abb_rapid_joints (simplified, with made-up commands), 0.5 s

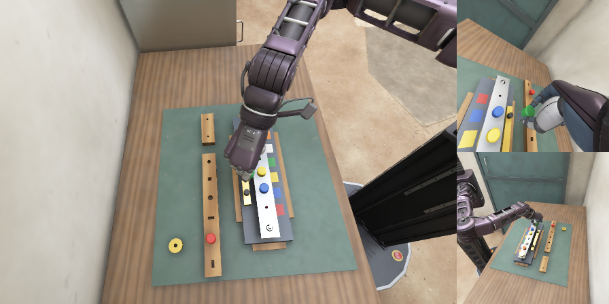R joints 96 85 -101 115 88 -47 0, 443 -309 145, 1 0 -100, 87 49 1, 8, tips 13 26 104, 13 55 105, 5 38 53, -8 35 48, -18 35 43. Torso joints 697. Base. Camera 574 -167 599, -24 -40 -89, -82 56 -3
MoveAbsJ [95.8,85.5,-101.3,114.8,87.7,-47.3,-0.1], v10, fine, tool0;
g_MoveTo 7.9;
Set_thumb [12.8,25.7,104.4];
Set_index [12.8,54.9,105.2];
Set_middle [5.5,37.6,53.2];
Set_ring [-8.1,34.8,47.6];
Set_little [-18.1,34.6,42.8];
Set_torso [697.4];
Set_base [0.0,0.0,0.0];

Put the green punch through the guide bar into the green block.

MoveAbsJ [96.6,99.2,-106.5,120.0,90.8,-45.2,-11.5], v200, fine, tool0;
g_MoveTo 0.0;
Set_thumb [13.7,37.4,100.7];
Set_index [14.7,43.8,102.0];
Set_middle [5.5,37.6,53.1];
Set_ring [-8.2,35.5,46.8];
Set_little [-17.4,33.7,43.3];
Set_torso [695.7];
Set_base [0.1,0.1,0.0];
